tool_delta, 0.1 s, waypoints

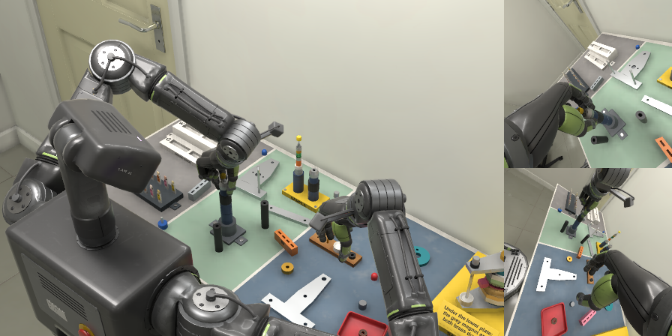R 126 923 908, 0 100 0, -40 0 92, 46, tips 15 17 124, 24 77 125, 7 77 126, -10 40 66, -21 39 60. L -96 978 1159, 0 100 -1, 56 -1 -83, 16, tips 16 -30 124, 24 -60 125, 6 -61 126, -10 -41 65, -21 -39 59. Base. Camera 1926, -2 62 78, 100 3 0

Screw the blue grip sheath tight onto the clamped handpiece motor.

R501500500501500499500t500500500m500500500r500500500l500500501 L500501499500499548484t500486496i499506498m500508497r500500497l501499498 B500499500
